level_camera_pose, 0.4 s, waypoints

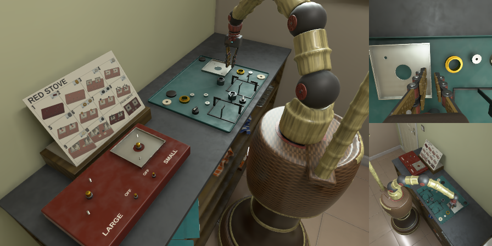R 270 754 1367, 0 100 0, 87 0 -50, 18. Base. Camera 816, -1 67 74, 100 2 0
R568688592500600500587500450018 B500500500

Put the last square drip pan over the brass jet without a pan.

R567696592500600500587500450018
